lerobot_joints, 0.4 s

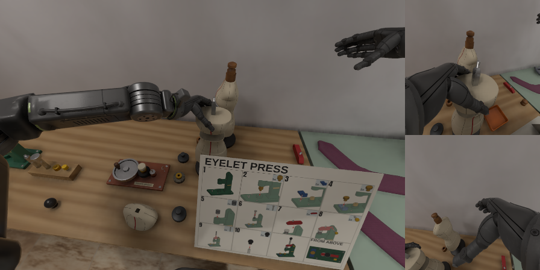R joints 96 73 -70 92 113 -57 46, 563 -299 443, 11 80 -59, 99 -14 0, 81, tips 13 -22 96, 18 101 97, 4 102 98, -11 102 95, -24 98 78. L joints 93 48 -94 119 58 -36 100, 507 6 278, -5 -73 -68, -100 9 -2, 79, tips 15 2 106, 17 -90 103, 2 -89 106, -12 -88 102, -24 -84 88. Torso joints 698. Base. Camera 133 6 599, 69 5 -73, 8 -100 0
{"right_j1.pos": 95.8, "right_j2.pos": 72.5, "right_j3.pos": -69.7, "right_j4.pos": 91.5, "right_j5.pos": 112.9, "right_j6.pos": -56.5, "right_j7.pos": 45.5, "right_grip.pos": 100, "right_thumb_x.pos": 13.0, "right_thumb_y.pos": -22.2, "right_thumb_z.pos": 96.3, "right_index_x.pos": 17.9, "right_index_y.pos": 101.2, "right_index_z.pos": 97.1, "right_middle_x.pos": 3.7, "right_middle_y.pos": 101.6, "right_middle_z.pos": 98.3, "right_ring_x.pos": -10.8, "right_ring_y.pos": 101.8, "right_ring_z.pos": 95.3, "right_little_x.pos": -23.7, "right_little_y.pos": 97.6, "right_little_z.pos": 78.2, "left_j1.pos": 93.5, "left_j2.pos": 48.0, "left_j3.pos": -94.2, "left_j4.pos": 119.2, "left_j5.pos": 58.1, "left_j6.pos": -35.9, "left_j7.pos": 99.7, "left_grip.pos": 98, "left_thumb_x.pos": 14.5, "left_thumb_y.pos": 1.8, "left_thumb_z.pos": 105.7, "left_index_x.pos": 17.5, "left_index_y.pos": -89.8, "left_index_z.pos": 103.1, "left_middle_x.pos": 2.1, "left_middle_y.pos": -89.2, "left_middle_z.pos": 105.6, "left_ring_x.pos": -11.9, "left_ring_y.pos": -88.0, "left_ring_z.pos": 102.3, "left_little_x.pos": -23.6, "left_little_y.pos": -84.4, "left_little_z.pos": 87.6, "t1.pos": 698.3, "forward.pos": 0.0, "left.pos": 0.0, "turn_left.pos": 0.0}

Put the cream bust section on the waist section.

{"right_j1.pos": 95.7, "right_j2.pos": 72.5, "right_j3.pos": -69.7, "right_j4.pos": 91.5, "right_j5.pos": 112.9, "right_j6.pos": -56.5, "right_j7.pos": 45.5, "right_grip.pos": 100, "right_thumb_x.pos": 12.9, "right_thumb_y.pos": -22.3, "right_thumb_z.pos": 96.2, "right_index_x.pos": 18.0, "right_index_y.pos": 101.9, "right_index_z.pos": 96.6, "right_middle_x.pos": 3.8, "right_middle_y.pos": 101.7, "right_middle_z.pos": 98.3, "right_ring_x.pos": -10.7, "right_ring_y.pos": 101.7, "right_ring_z.pos": 94.7, "right_little_x.pos": -24.0, "right_little_y.pos": 98.9, "right_little_z.pos": 77.7, "left_j1.pos": 88.7, "left_j2.pos": 47.7, "left_j3.pos": -94.4, "left_j4.pos": 118.9, "left_j5.pos": 51.9, "left_j6.pos": -34.7, "left_j7.pos": 101.5, "left_grip.pos": 78, "left_thumb_x.pos": 14.3, "left_thumb_y.pos": -35.6, "left_thumb_z.pos": 104.4, "left_index_x.pos": 16.5, "left_index_y.pos": -71.7, "left_index_z.pos": 107.0, "left_middle_x.pos": 3.2, "left_middle_y.pos": -74.6, "left_middle_z.pos": 106.4, "left_ring_x.pos": -10.3, "left_ring_y.pos": -82.4, "left_ring_z.pos": 103.4, "left_little_x.pos": -23.6, "left_little_y.pos": -84.8, "left_little_z.pos": 87.4, "t1.pos": 698.3, "forward.pos": 0.0, "left.pos": 0.2, "turn_left.pos": 0.0}
